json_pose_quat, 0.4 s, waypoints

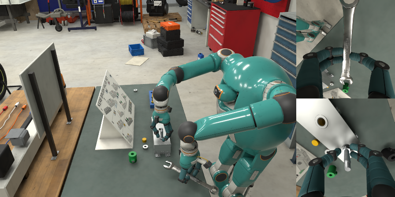R 500 83 82, 0 3 -100, -69 72 2, 21, tips 0 -20 145, 12 18 146, -12 19 146. L 461 375 103, -11 -9 -99, 79 59 -14, 12, tips 0 17 130, 12 -12 131, -12 -12 131. Base. Camera 732 1007 830, -16 -86 -49, -98 20 -4
{"right": {"position": [0.500, 0.083, 0.082], "rotation": [0.007, -0.374, 0.927, 0.013], "gripper": 0.021, "thumb": [0.000, -0.020, 0.145], "index": [0.012, 0.018, 0.146], "middle": [-0.012, 0.019, 0.146]}, "left": {"position": [0.461, 0.375, 0.103], "rotation": [0.028, -0.445, -0.892, 0.066], "gripper": 0.012, "thumb": [0.000, 0.017, 0.130], "index": [0.012, -0.012, 0.131], "middle": [-0.012, -0.012, 0.131]}, "base": [0.000, 0.000, 0.000]}

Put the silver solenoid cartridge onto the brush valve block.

{"right": {"position": [0.502, 0.085, 0.082], "rotation": [0.008, -0.743, 0.669, 0.013]}, "left": {"rotation": [0.032, -0.445, -0.893, 0.065], "gripper": 0.000, "thumb": [0.000, 0.004, 0.122], "index": [0.012, 0.002, 0.121], "middle": [-0.012, 0.000, 0.123]}}
